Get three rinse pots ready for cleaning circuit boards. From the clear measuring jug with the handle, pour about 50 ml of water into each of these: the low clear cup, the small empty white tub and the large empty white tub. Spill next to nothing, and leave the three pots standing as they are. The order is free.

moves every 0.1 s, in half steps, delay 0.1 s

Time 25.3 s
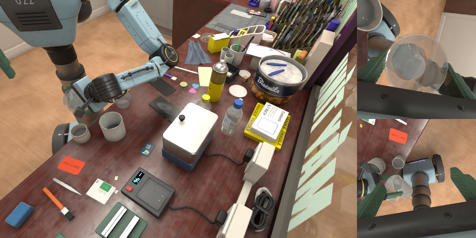C551 R392581338500600501403500478110e318540341 L417635379428562531448423536090e496617424

L559496585498502499500
L562498589
L563502587504500502500
L559508581505500503500
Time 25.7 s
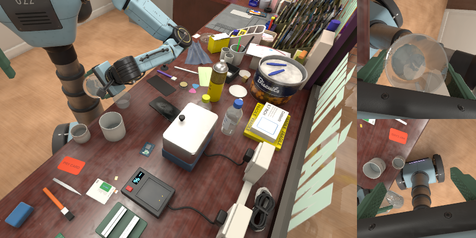C551 R392581338500600501403500478110e318540341 L430635399428563531448423537090e509606445

L551514570505502503500
L540520557506502501500
L531522541506500501500
L520518526
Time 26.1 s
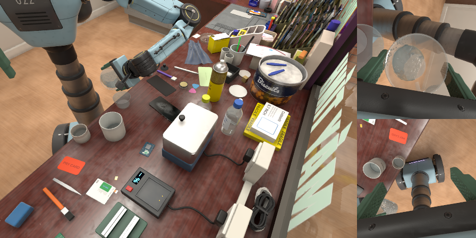C551 R392581338500600501403500478110e318540341 L439639412427560533450421534090e515592457

L510512515
L505506507
hold
hold
